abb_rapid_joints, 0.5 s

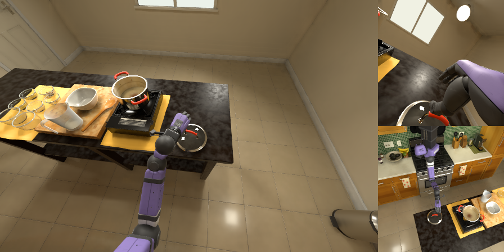R joints -48 8 113 19 -57 -3, 423 401 1099, 32 34 -89, 78 44 45, 55, tips 15 13 122, 21 83 123, 4 83 123, -12 84 120, -28 85 106. Torso joints 409. Base. Head 55 58. Camera 240 57 1678, 31 43 -85, 82 -57 0
MoveAbsJ [-47.7,8.2,113.4,18.5,-56.5,-3.0], vmax, fine, tool0;
g_MoveTo 54.9;
Set_thumb [14.7,12.7,122.1];
Set_index [21.0,82.5,123.1];
Set_middle [4.1,82.5,122.8];
Set_ring [-12.3,83.7,119.6];
Set_little [-27.9,84.5,105.7];
Set_torso [408.8];
Set_base [0.0,0.0,0.0];
Set_head [54.9,57.9];

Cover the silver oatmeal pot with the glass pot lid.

MoveAbsJ [-42.1,6.0,110.7,16.8,-53.7,-7.9], vmax, fine, tool0;
Set_thumb [15.5,12.5,121.4];
Set_index [20.8,82.3,122.8];
Set_middle [4.1,82.4,122.5];
Set_ring [-12.3,83.5,119.6];
Set_little [-27.8,84.9,106.1];
Set_head [54.8,58.0];
